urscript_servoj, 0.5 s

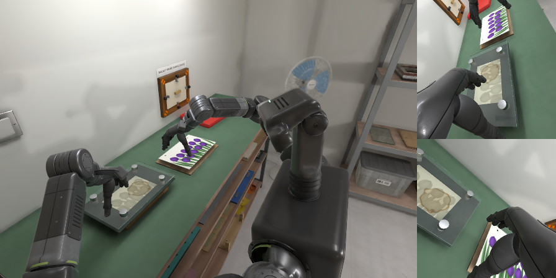R joints 115 43 -84 107 75 -84 60, 534 -144 157, 0 0 -100, 100 9 0, 96, tips 15 -12 123, 21 106 124, 4 106 125, -13 107 122, -28 104 102. L joints 104 46 -72 91 106 -77 -17, 534 156 155, 0 -1 -100, -42 91 0, 96, tips 15 12 123, 21 -106 124, 4 -106 125, -13 -107 122, -28 -104 102. Torso joints 196. Base. Camera 47 455 652, 43 -75 -50, -87 -50 1
servoj([2.0105, 0.7585, -1.4713, 1.8761, 1.3099, -1.4641, 1.0418]) # right
rq_move(0) # right
set_thumb([0.015, -0.012, 0.123]) # right
set_index([0.021, 0.106, 0.124]) # right
set_middle([0.004, 0.106, 0.125]) # right
set_ring([-0.013, 0.107, 0.122]) # right
set_little([-0.028, 0.104, 0.102]) # right
servoj([1.8110, 0.7953, -1.2483, 1.5874, 1.8431, -1.3386, -0.2989]) # left
rq_move(0) # left
set_thumb([0.015, 0.012, 0.123]) # left
set_index([0.021, -0.106, 0.124]) # left
set_middle([0.004, -0.106, 0.125]) # left
set_ring([-0.013, -0.107, 0.122]) # left
set_little([-0.028, -0.104, 0.102]) # left
set_torso([0.196])
set_base([0.000, 0.000, 0.0000])

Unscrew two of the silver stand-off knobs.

servoj([2.0088, 0.7600, -1.4716, 1.8749, 1.3093, -1.4622, 1.0403]) # right
servoj([1.8109, 0.7930, -1.2493, 1.5850, 1.8424, -1.3386, -0.2992]) # left
set_base([0.015, 0.019, 0.0313])
